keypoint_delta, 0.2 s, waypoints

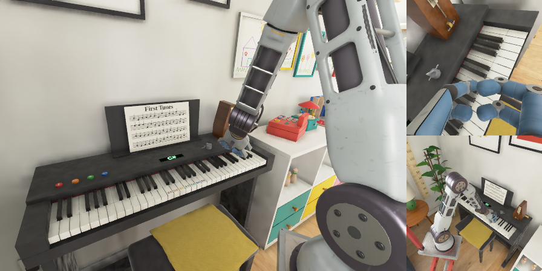R 152 364 711, 6 77 64, 84 30 -44, 0, tips 0 0 147, 18 12 109, -18 11 108, -18 -11 108. Base. Camera 1189, 2 40 92, 100 -6 0

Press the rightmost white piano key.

R545507520514498502512498499t500500500i500501500m500500500r500500500 B500500500
